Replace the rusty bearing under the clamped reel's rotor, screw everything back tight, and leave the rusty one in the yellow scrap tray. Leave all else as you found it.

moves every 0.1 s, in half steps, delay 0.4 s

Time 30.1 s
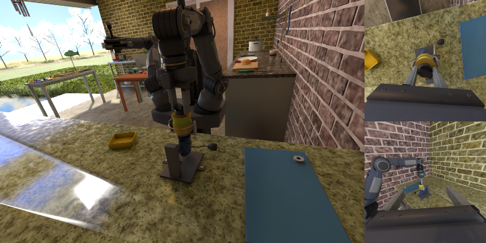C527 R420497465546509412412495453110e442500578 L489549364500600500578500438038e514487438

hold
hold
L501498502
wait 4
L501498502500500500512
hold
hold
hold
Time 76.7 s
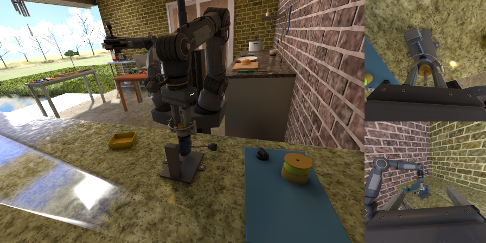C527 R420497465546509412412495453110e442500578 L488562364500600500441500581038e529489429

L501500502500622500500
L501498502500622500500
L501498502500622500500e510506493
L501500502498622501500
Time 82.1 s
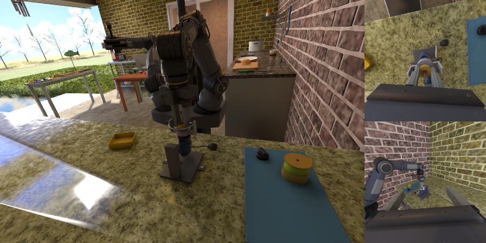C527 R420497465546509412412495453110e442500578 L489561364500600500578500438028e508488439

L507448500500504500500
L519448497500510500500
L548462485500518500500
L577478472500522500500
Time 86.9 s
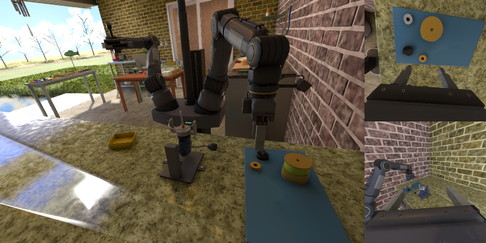C527 R420497465546509412412495453110e442500578 L540567344496599490465489407078e537490426

L402460537475570488500
L397478541477562487500
L395490542477556487500
L394496543475554485500
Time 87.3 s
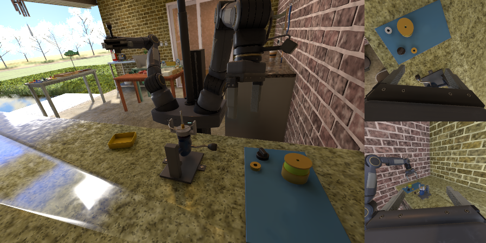C527 R420497465546509412412495453110e442500578 L529547348491597477422478441105e543483439

L402506540477554484500
L420524532476552482500
L441542523479548483500
L468554514484536487500
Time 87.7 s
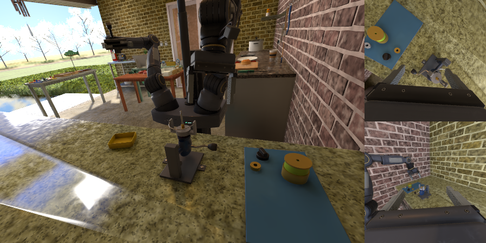C527 R420497465546509412412495453110e442500578 L507541356486593465403481488105e545479448

L489558505490522492500
L500558500495510496500
L503550501
L503540501
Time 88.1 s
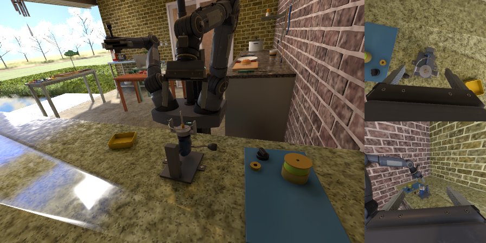C527 R420497465546509412412495453110e442500578 L490546363482588455404495528105e544478451

L501526502500500500460
L501510502498500501460
L503502501500500500460
L503498501
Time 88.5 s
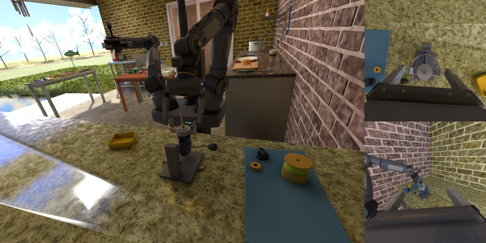C527 R420497465546509412412495453110e442500578 L488558363481586453408500538105e542478449

hold
L501498502499500503460
L501498502499500503490
L501498502500500500490
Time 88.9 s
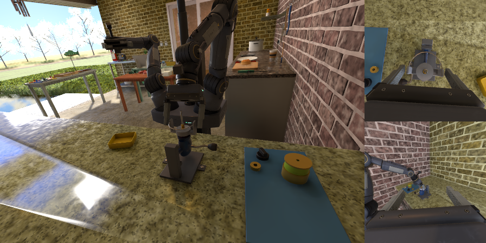C527 R420497465546509412412495453110e442500578 L488561363481586453408500538105e541479448

L501500502500500500490
hold
hold
hold
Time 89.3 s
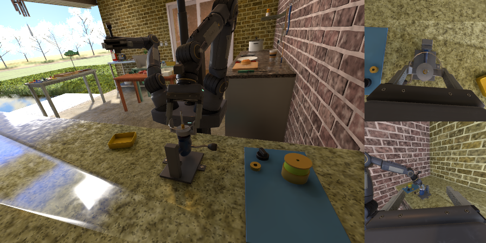C527 R420497465546509412412495453110e442500578 L488561363480586453408500538087e542479448

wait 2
L501482502
L501464502
L500452500
L500450500
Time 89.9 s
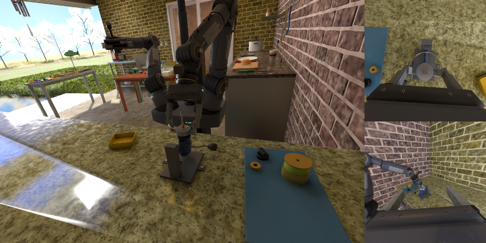C527 R420497465546509412412495453110e442500578 L488561363480586453408500538087e542479448

L501448502
L501446502
L501446502
L502446499500498500500
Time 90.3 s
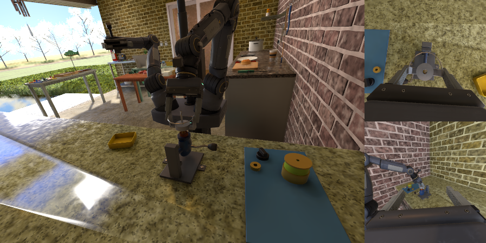C527 R420497465546509412412495453110e442500578 L488555363480586453408500538087e544478450

L512446492500496500500
L525448480502494499500
L551466458502492499500
L573484436500490500500
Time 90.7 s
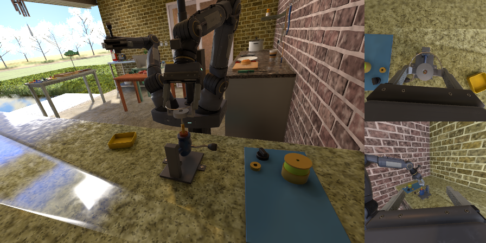C527 R420497465546509412412495453110e442500578 L488544363480586453408500538087e546478452

L586498427500488500500
L589500425500488500500
L589502425499488498500
L589504425499488498500
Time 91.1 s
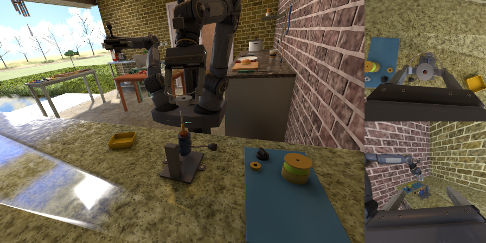C527 R420497466546509412412495453110e442500578 L494534358483587453406500534087e546478451

L586514427500488500500
L586528427500488500500
L577550436497486499500
L567568445497484499500
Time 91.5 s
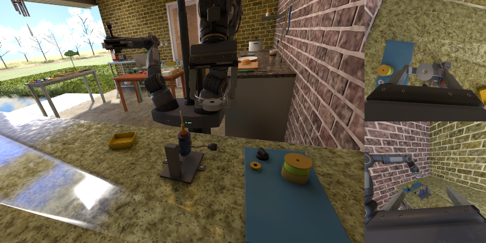C527 R420497465546509412412495453110e442500578 L512534342487587452403500526087e545480445

L551584461498486501500
L539600471500486500500e489524462
L523608484499486498500
L510608493497488499500
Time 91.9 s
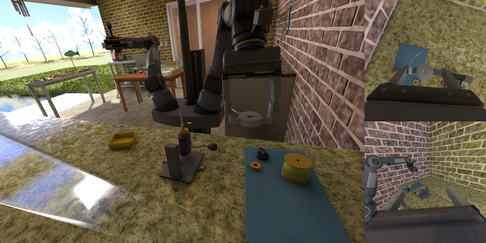C527 R420497465546509412412495453110e442500578 L530541327491587451401500517087e544486434

L506608501498490501500
L502598503498490501500
L499578503500492500500
L501552502500494500500
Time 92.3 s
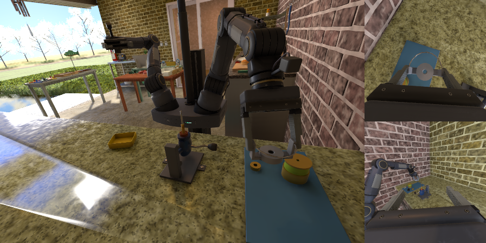C527 R420497465546509412412495453110e442499578 L538561320497587450400500507087e542491425

L502534503
L502520503
L499510503
hold
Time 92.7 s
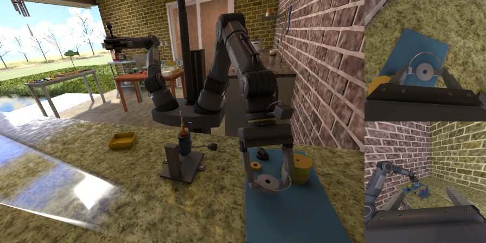C527 R420497465546509412412495453110e442499578 L539582320500586449400500500087e540496419

hold
hold
L498502501500500500519
hold
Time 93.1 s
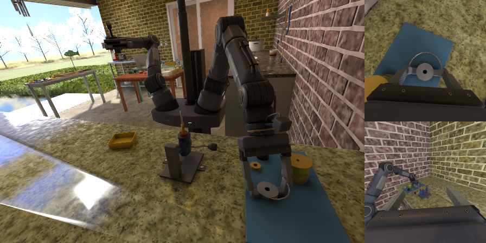C527 R420497465546509412412495453110e442499578 L539588320501586449400500498087e539498417

hold
hold
hold
hold
L501488502
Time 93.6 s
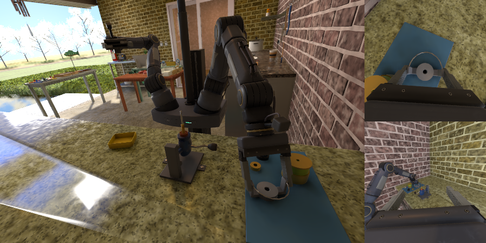C527 R420497465546509412412495453110e442499578 L539588320502586449400501498095e538498417

L501470502
L501442502500504500460
L499416503500508500460
L496398505502510499460
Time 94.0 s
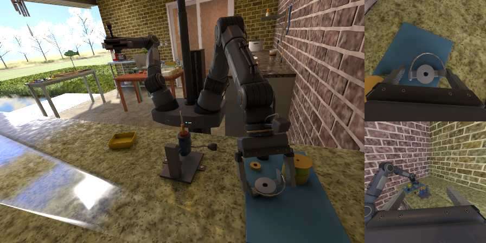C527 R420497465546509412412495453110e442499578 L539588320501586449400500498106e538498417

L492390510504512499500
L482390517504512499460
L472394526503514501460
L453406541503516501473
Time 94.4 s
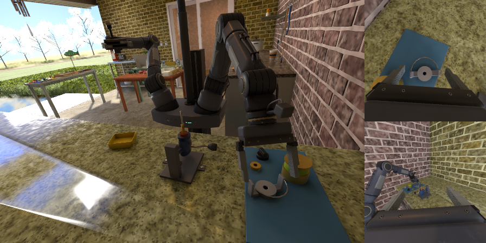C527 R420497465546509412412495453110e442499578 L539577320500586450400500501106e540494421

L440420555503516498500
L427444564503516498500
L420462571503514501500
L417480573503512501500
